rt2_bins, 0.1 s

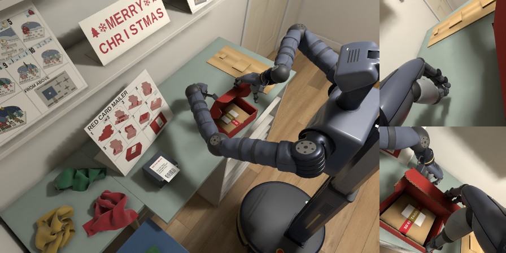R 436 -33 1085, 9 0 -100, 99 -8 9, 96, tips 15 -14 122, 21 107 124, 4 108 125, -13 105 121, -28 103 103. L 664 -22 917, 6 -16 -98, -34 92 -17, 0, tips 15 -44 124, 24 -52 125, 6 -52 125, -10 -41 61, -22 -41 55. Base. Camera 82 852 2033, 37 -48 -79, -79 -61 0

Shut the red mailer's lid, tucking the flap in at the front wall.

0 125 130 126 128 128 127 0 128 130 129 128 128 128 128 128 128 128 127 129 128 128 128 128 128 128 128 128 128 255 128 128 128 128 128 128 128 128 128 128 128 128 128 128 128 128 128 128
